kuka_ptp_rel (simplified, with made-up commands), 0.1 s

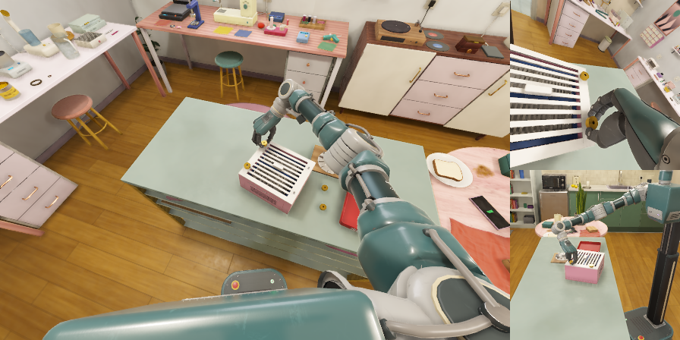R joints 63 18 -59 40 94 -87 -97, 619 -89 138, 0 1 -100, -35 94 1, 18, tips 14 27 124, 24 60 125, 6 62 126, -10 43 56, -22 42 51. Torso joints 822. Base. Head -5 58. Camera 123 -9 729, 53 -4 -85, -9 -100 0

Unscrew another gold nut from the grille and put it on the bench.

PTP_REL {A1 -0.03, A2 0.09, A3 0.02, A4 0.27, A5 -0.01, A6 -0.01, A7 0.18}
GRIP(3.5)
SET_thumb({thumb_x 1.7, thumb_y 0.0, thumb_z 0.1})
SET_little({little_x 0.7, little_y -0.1, little_z -1.2})
